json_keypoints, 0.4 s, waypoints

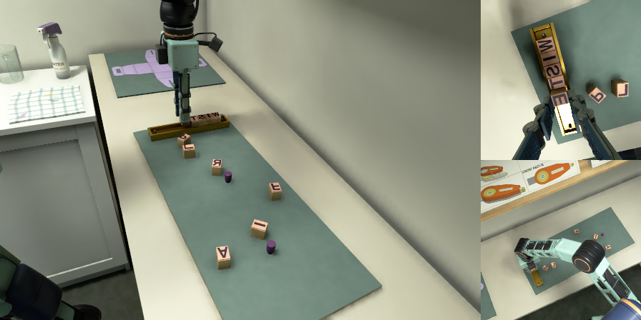R 396 415 68, -1 0 -100, 29 -96 0, 25. Base. Camera 432 -331 476, 12 79 -60, 99 -12 5
{"arm": {"points": [397.2, 415.8, 187.7, 389.0, 436.6, 67.7, 402.1, 393.8, 67.7]}, "base": [0.0, 0.0, 0.000]}

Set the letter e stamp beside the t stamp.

{"arm": {"points": [397.5, 415.5, 173.6, 393.9, 425.1, 53.6, 399.7, 406.0, 53.6]}, "base": [-0.1, -0.2, 0.000]}
